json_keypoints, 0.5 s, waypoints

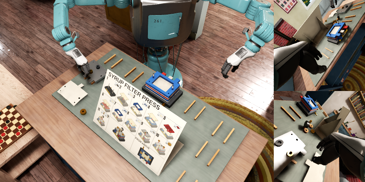R 447 -480 119, 7 -8 -99, 75 66 0, 34, tips 15 22 124, 21 71 126, 4 71 125. L 620 219 210, 0 0 -100, -41 91 0, 34, tips 15 -22 124, 21 -71 125, 4 -71 125. Base. Camera 1297 -248 1012, -61 3 -79, 10 99 -3
{"right": {"points": [438.7, -470.3, 238.7, 426.8, -497.8, 119.4, 467.5, -461.7, 119.4], "thumb": [14.9, 22.0, 124.5], "index": [20.8, 71.3, 125.6], "middle": [4.1, 71.5, 125.3]}, "left": {"points": [620.3, 219.0, 329.8, 608.9, 243.6, 209.9, 631.3, 194.6, 209.8], "thumb": [15.3, -22.3, 124.2], "index": [21.2, -71.2, 125.3], "middle": [4.0, -71.2, 124.8]}, "base": [0.0, 0.0, 0.000]}

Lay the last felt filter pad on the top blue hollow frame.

{"right": {"points": [449.4, -502.5, 182.6, 444.9, -534.0, 63.8, 484.5, -497.2, 64.8], "thumb": [14.7, 22.2, 124.8], "index": [20.8, 71.5, 125.6], "middle": [4.2, 71.2, 125.4]}, "left": {"points": [620.4, 218.7, 329.6, 609.0, 243.4, 209.6, 631.4, 194.3, 209.5], "thumb": [15.4, -22.0, 124.2], "index": [21.2, -71.3, 125.2], "middle": [4.1, -70.7, 124.7]}, "base": [-0.1, -0.3, 0.000]}
